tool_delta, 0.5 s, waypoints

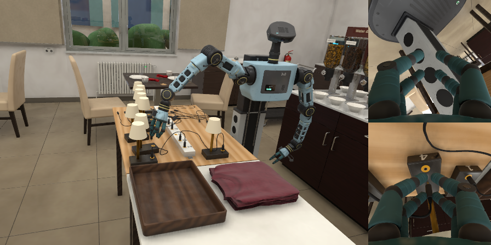R -115 570 1288, -25 93 -28, 42 -16 -89, 4, tips 19 -10 131, 19 10 131, -19 11 131, -19 -12 132. L 754 957 1803, -76 63 -15, -29 -53 -80, 17, tips 19 17 131, 19 -17 131, -19 -16 131, -19 17 131. Base. Camera 1465, 2 36 93, 100 -7 0

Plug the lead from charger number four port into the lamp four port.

R520497517506498497500i500501500m500478488r500526486 L500500500500500500501t500500499i500499499m500500500r500500500 B500500500
